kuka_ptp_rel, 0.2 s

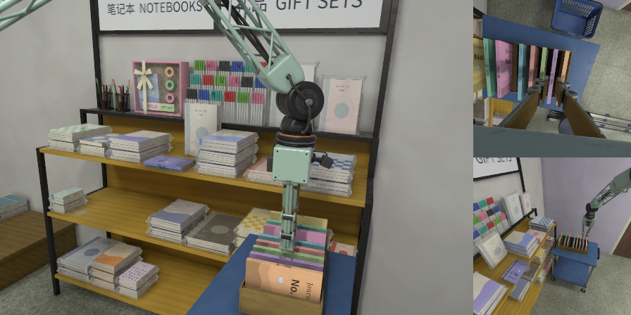R joints 6 51 87 0 42 -151, 908 -93 192, 0 0 -100, -57 -82 0, 21. Torso joints 153. Base. Camera 542 -752 590, 31 91 -26, 95 -31 4

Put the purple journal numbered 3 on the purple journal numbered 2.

PTP_REL {A1 -0.01, A2 0.26, A3 0.16, A4 -0.01, A5 -0.41, A6 0.02}
